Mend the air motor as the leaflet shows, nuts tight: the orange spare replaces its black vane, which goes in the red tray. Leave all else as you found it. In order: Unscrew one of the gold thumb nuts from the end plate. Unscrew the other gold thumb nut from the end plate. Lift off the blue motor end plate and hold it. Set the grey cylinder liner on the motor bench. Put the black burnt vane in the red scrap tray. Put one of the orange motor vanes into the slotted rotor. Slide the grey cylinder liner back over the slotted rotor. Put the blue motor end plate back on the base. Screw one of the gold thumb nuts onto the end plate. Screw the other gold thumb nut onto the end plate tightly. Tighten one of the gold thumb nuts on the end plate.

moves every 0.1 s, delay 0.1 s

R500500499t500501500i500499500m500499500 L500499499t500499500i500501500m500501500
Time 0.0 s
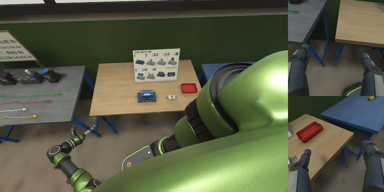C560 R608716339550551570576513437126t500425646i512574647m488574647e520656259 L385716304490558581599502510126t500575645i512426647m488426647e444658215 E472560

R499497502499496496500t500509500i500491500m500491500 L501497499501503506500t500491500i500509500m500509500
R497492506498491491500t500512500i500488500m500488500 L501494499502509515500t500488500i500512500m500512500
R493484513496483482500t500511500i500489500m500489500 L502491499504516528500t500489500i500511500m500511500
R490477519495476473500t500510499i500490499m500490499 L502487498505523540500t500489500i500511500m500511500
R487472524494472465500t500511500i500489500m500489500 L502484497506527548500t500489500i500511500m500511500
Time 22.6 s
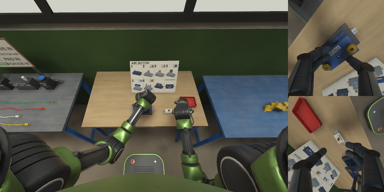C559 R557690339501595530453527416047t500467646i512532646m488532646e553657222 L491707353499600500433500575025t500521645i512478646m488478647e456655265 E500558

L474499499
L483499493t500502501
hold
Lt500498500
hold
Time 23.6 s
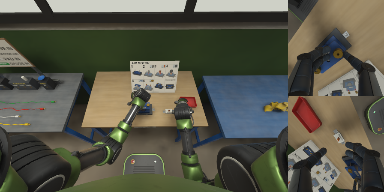C559 R557690339501595530453527416047t500467646i512532646m488532646e554657222 L484707354500600500433500575030t500525646i512478646m488478647e454655265 E500558

Lt500495498
Lt500495498
Lt500495498
Lt500495499
Lt500495499
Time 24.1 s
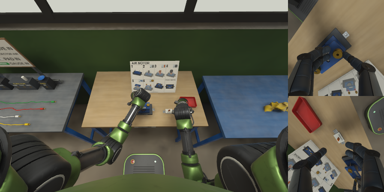C559 R557690339501595530453527416047t500467646i512532646m488532646e554657222 L484707354500600500433500575029t500524645i512478646m488478647e455655265 E500558

Rt500505500i500496500m500495500 L500500499t500499500i500504501m500506500
L497501502t500501500
Rt500505500i500496500 L495502504i500504500
Rt500503499i500499500m500499500 L495502504t500497499i500501499m500501499
Rt500509498i500494499m500494499 Lt500490498i500506498m500506498
Rt500502499i500499500m500499500 Lt500483494i500511496m500511495
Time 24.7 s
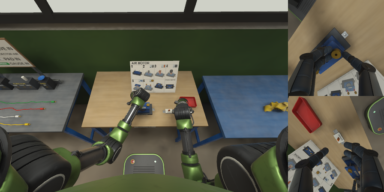C559 R557690339501595530453527416038t500473646i512528646m488527646e554657222 L483708355500600500433500575024t500524645i512482647m488484647e454655266 E500558

Rt500498501i500499501 L498499500500497500500t500480492i500515494m500516494
Rt500496501i500501501 L498499499500490500500m500515494
L499498499500483500500i500515494m500516493
L499498499501478500500
L499497499501476500500
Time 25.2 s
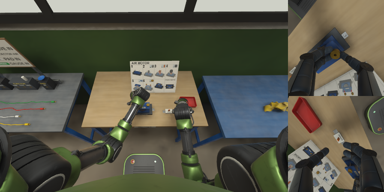C559 R557690339501595530453527416036t500473645i512526647m488526646e554657222 L482708356500600500427500569016t500517643i512484646m488485646e455655267 E500558

L499497499500477500500
L499496499500479500500
L499495499500483500500
L498489499500489500500
L497479498
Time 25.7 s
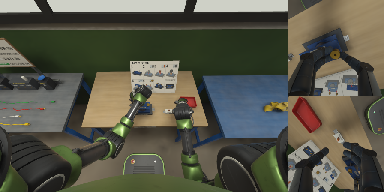C559 R557690339501595530453527416036t500473645i512526647m488526646e554657222 L482707355500600500410500543016t500517643i512484646m488485646e457653271 E500558

L494474495500503500500
L488481490500511501500
R494500500499502500500 L483494485500518501500
R482502505497506502500 L479504483500522500500
R468505510495510503500 L478508482500523500500
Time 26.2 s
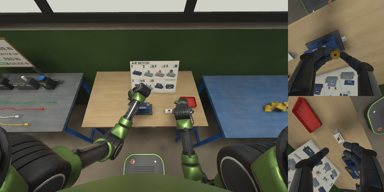C559 R557690339501595530453527416036t500473645i512526647m488526646e554657222 L479700353500600500412499548016t500517643i512484646m488485646e455654268 E500558

R455507515493515504500 L477509483500524500500
R447508518491518505500 L478510483500524500500
R443509519490520505500 L477510483500524500500
R441509519490520505500 L478510482500524500500
R441509519490520504500 L478510482500523500500
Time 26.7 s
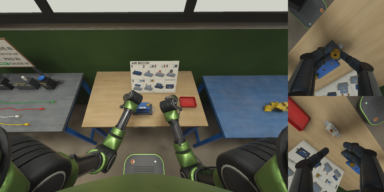C559 R540693345501598520435516425036t500473645i512526647m488526646e553659239 L471704347500600500433500574015t500517643i512484646m488485646e448658255 E500558

R441508519490520503500 L479511482501523500500
R442508519490520502500 L479515483501522500500
R445511517490519502500 L483520485501519500500
R453517515491516502500 L488525490500512500500
R464522511493513501500 L494528494500506500500
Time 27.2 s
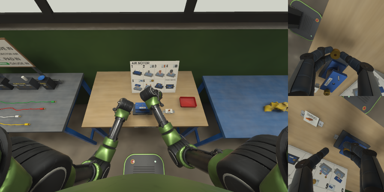C559 R516698353501600506416504445036t500473645i512526647m488526646e541655264 L462710340500600500460500592015t500517643i512484646m488485646e442659242 E500558

R479525507 L499529497
R491523502 L501528498
R498515500500501501500 L501527499
L501527499
R501502499 L501526499
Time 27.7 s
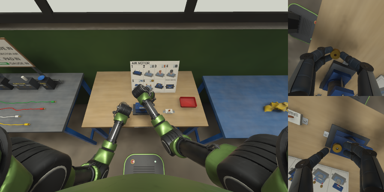C559 R507707355501600500411501455036t500473645i512526647m488526646e535652273 L461722338500600500465500594015t500517643i512484646m488485646e442659239 E500558

L500522499
L500514499
hold
hold
hold
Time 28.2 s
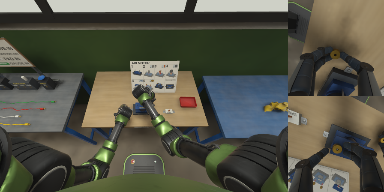C559 R507708356500600500410500455036t500473645i512526647m488526646e535652273 L461730339500600500465500594015t500517643i512484646m488485646e442659240 E500558

hold
Lt500485495i500516494m500517494
hold
L501499499
hold
Lt500483493i500514494m500514494
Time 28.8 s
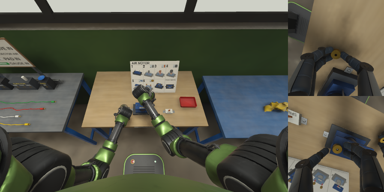C559 R507708356500600500411500455036t500473645i512526647m488526646e535652273 L461730339500600500465500594016t500518644i512485646m488486646e442659240 E500558

L501499499
Lt500484493i500513495
hold
Rt500502500i500497500m500498500 Lt500486495i500511496m500512495
R500501498t500510500i500489500m500490500 Lt500494498i500505498m500505498
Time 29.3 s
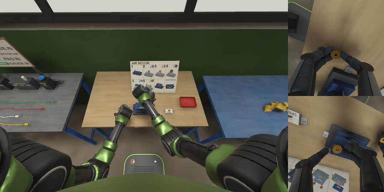C559 R507708356500600500411500455036t500473645i512526647m488526646e535652273 L461730339500600500465500594016t500518644i512485646m488486646e442659240 E500558

R500502497t500506499i500495499m500496500 Lt500501500i500499500m500499500
Rt500501500i500498500m500499500 Lt500502500i500498500m500498500
R500501498t500504500i500495500m500496500 Lt500503500i500498500m500498500
Ri500495500 Lt500504500i500497500m500497500
Lt500511501i500488500m500486500
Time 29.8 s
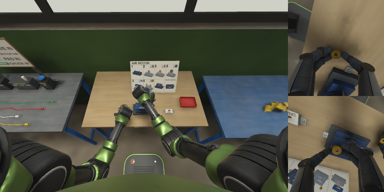C559 R507708355500600500411500455022t500480645i512519647m488520646e535652273 L461730339500600500465500594022t500521644i512482646m488483646e442659241 E500558

Rt500505498i500495498m500497499 Lt500519501i500480500m500479500
Rt500513494i500489496m500490496 Lt500524501i500475500m500474500
Rt500520491i500484494m500485494 Lt500516500
R500499499500499500500 Li500489500
R500499499500493500500i500485494 L501490499
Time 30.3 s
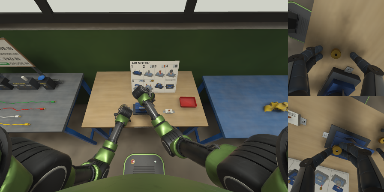C559 R507708355500600500411500455016t500484644i512516646m488517646e535652273 L461730339500600500465500594072t500546645i512457646m488457647e442659241 E500558

R500499499500486500500t500518492 L500478499
R500499499500479500500 L500466499
R500499499500476500500 L500461499
R499499500500475500500 L500458499
R499499499500475500500 L498458500501500500500
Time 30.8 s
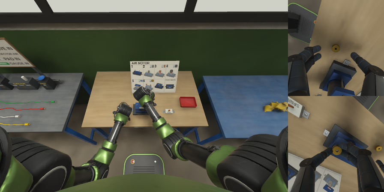C559 R507708355500600500423500436016t500484644i512516646m488517646e536653270 L461719339500600500465500594075t500547645i512454646m488454647e441659239 E500558

R499499499500475500500 L489458502506498500500
R499499499501475500500 L478459505512497500500
R499499499501475501500 L468462506517495499500
R499499499501475501500 L463466507520495499500
R499499499500481500500 L466473506519495499500
